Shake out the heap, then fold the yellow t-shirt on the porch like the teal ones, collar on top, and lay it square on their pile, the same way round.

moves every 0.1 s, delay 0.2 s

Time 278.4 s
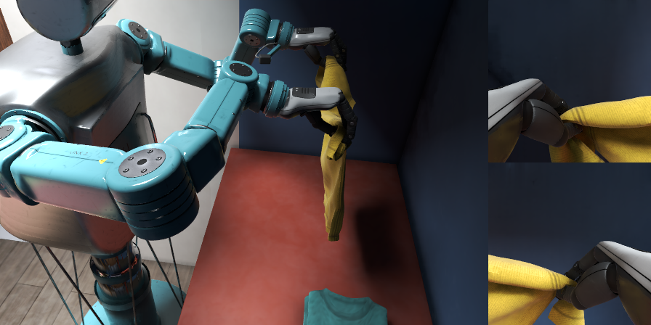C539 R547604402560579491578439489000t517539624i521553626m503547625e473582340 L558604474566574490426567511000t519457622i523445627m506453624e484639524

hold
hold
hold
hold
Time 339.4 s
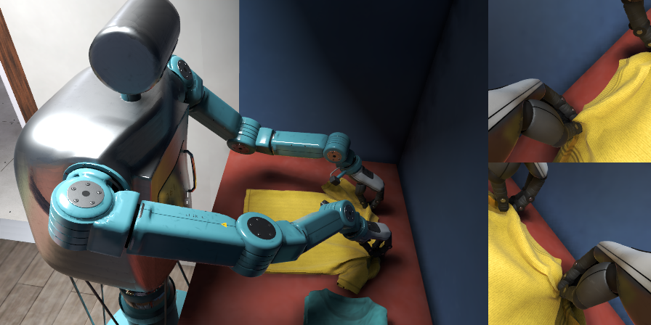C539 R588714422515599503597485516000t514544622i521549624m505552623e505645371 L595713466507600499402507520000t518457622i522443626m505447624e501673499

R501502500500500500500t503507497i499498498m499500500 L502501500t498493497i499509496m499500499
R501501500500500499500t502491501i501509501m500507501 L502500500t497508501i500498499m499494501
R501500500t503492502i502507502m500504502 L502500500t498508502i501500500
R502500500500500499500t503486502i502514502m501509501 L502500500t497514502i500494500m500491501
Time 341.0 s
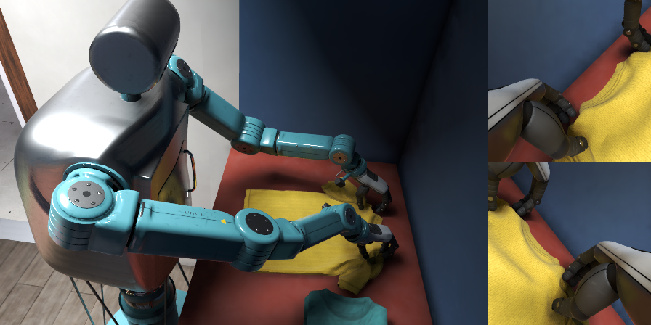C539 R591715422518598503597482516035t515522624i521572626m504572625e504646375 L598715465505600499402505520037t515479624i521427625m504427625e504671496

hold
R499492500i500501500 L499493500t500501500m500499500
R498484499t500498500i500502500m500502500 L498486500t500503500i500498500m500498500
R496477498500500501500t500498500 L496478500
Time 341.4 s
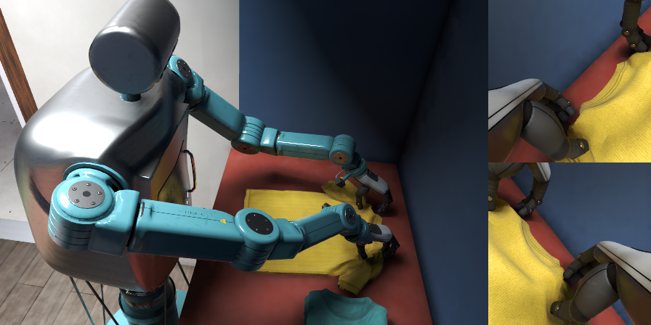C539 R591715422518598503597482516042t515519624i521575626m504575626e504646375 L598715465505600499402505520041t515481624i521425625m504425625e504671496

R493473498500501503500 L494474501
R489472497500502504500 L491474503501501501500
R486473496500503505500 L489475503501501502500
R483475494499504505500e503488480 L486476504500501502500
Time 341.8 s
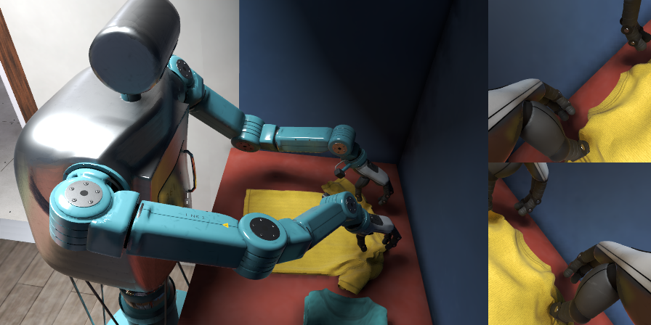C539 R588705421516599502597484515045t515517624i521577626m504577626e507641367 L596705465505600499402505520046t515484624i521423625m504423625e504671498

R480476493499504506500 L484476505500501502500
R476478492500504506500 L481478507500501502500
R474479491499504505500 L478479508500501502500
R470482489499504505500 L475481509500501502500
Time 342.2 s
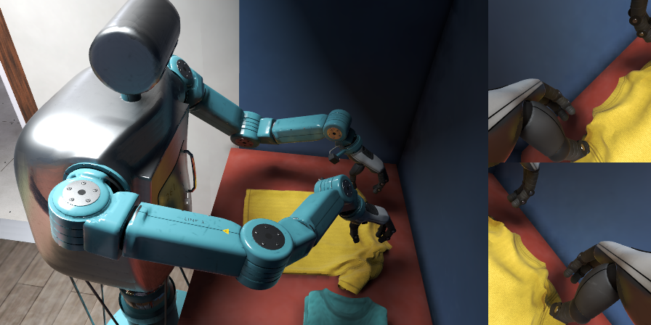C539 R580694419509600501599491510046t515517624i521577626m504577626e508636358 L590695467503600500402503521046t515484624i521423625m504423625e503670503

R468484489500504505500 L474482510501501502500
R472489490500503505500 L478487509501501502500
R479493492499502504500 L483491506
R489497496 L491496504
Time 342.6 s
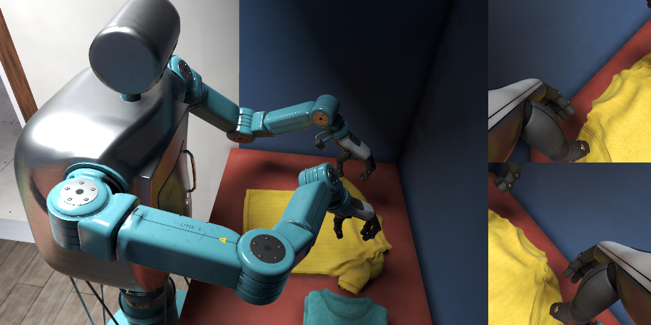C539 R567687414503600501600497504046t515517624i521577626m504577626e508631348 L579687471501600500403501523046t515484624i521423625m504423625e500671509

R496499499
R500500500500501501500
hold
hold
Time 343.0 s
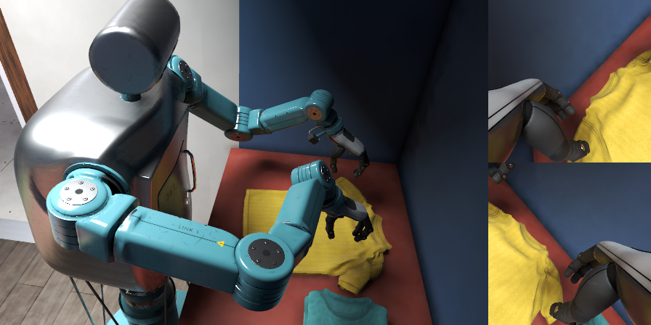C539 R563685412500600500600500503046t515517624i521577626m504577626e508629345 L575685473500600500403500523046t515484624i521423625m504423625e498671511

R501503498500502500500 L501503504500497500500
R503507495500505500500 L503506509500493500500t500499500i500501500
R506511492500508500500 L505511514500488500500
R508514491500510500500m500499500 L506513518500485500500m500501500
